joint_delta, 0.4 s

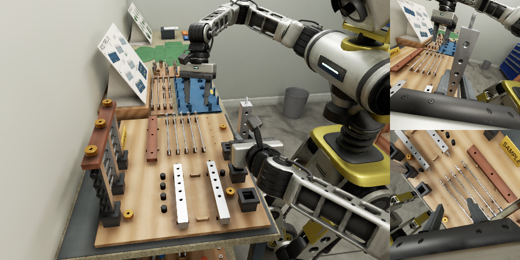R joints 111 51 -108 108 -72 68 -11, 443 -161 1020, 9 29 -95, 90 -44 -5, 55. L joints 52 67 -66 122 -40 39 -74, 350 69 1027, 0 -97 -26, -100 0 0, 24. Torso joints 422. Base. Camera 538 584 1419, -10 -82 -57, -99 12 -1

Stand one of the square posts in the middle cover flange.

L475491499485503501469476
